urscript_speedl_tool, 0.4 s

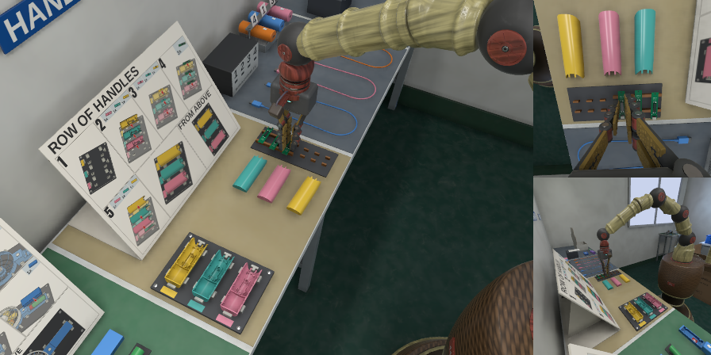R 72 831 765, 0 100 0, -89 0 46, 10. Camera 864, 2 79 62, 100 -2 0

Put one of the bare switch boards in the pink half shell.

speedl(in_tool([0.001, 0.002, -0.002, 0.00, 0.00, 0.00]), a=5)
rq_move(241)
